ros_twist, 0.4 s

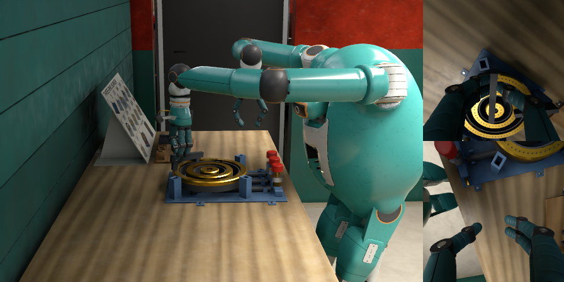R 288 -205 154, 1 0 -100, 94 -35 1, 39, tips 0 -29 145, 12 27 147, -12 27 147. L 578 37 132, 5 2 -100, 33 -94 0, 5, tips 0 12 144, 12 -11 146, -12 -11 146. Base. Camera 815 1586 628, -20 -94 -28, -98 21 0

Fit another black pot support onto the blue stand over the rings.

right_twist: {linear: {x: 0.000, y: 0.000, z: 0.000}, angular: {x: 0.00, y: 0.00, z: 0.00}}
right_gripper: {position: 0.039}
right_thumb: {thumb_x: 0.000, thumb_y: 0.000, thumb_z: 0.000}
right_index: {index_x: 0.000, index_y: 0.000, index_z: 0.000}
right_middle: {middle_x: 0.000, middle_y: 0.000, middle_z: 0.000}
left_twist: {linear: {x: 0.003, y: 0.010, z: 0.003}, angular: {x: -0.02, y: 0.01, z: 0.09}}
left_gripper: {position: 0.000}
left_thumb: {thumb_x: 0.000, thumb_y: 0.000, thumb_z: 0.000}
left_index: {index_x: 0.000, index_y: 0.000, index_z: 0.000}
left_middle: {middle_x: 0.000, middle_y: 0.000, middle_z: 0.000}
cmd_vel: {linear: {x: 0.000, y: 0.000}, angular: {z: 0.000}}
